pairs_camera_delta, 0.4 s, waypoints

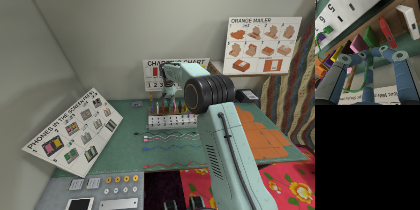R 92 -23 786, 16 68 72, -47 -59 66, 1, tips 0 -3 145, 14 8 143, -3 6 146. Base. Camera 695, 0 -71 -71

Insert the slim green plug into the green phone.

position x=+1 y=+4 z=+5 rotation rx=-0.3 ry=-4.3 rz=-4.9 grip=+25 thumb thumb_x=+0 thumb_y=+25 thumb_z=-18 index index_x=-25 index_y=-15 index_z=-19 middle middle_x=+30 middle_y=-21 middle_z=-29 | base forward=+0 left=+0 turn_left=+0.0
